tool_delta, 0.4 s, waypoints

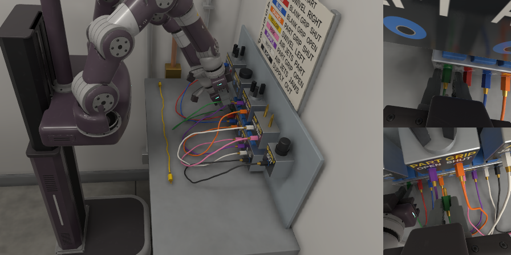R 189 687 962, 43 90 5, 12 0 -99, 14. L 225 825 1096, 57 82 6, 11 0 -99, 23. Base. Camera 888, 6 65 76, 100 -9 0

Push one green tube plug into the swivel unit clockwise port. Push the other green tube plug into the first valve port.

R500500500500500500486 L501497473500500500507 B500500500
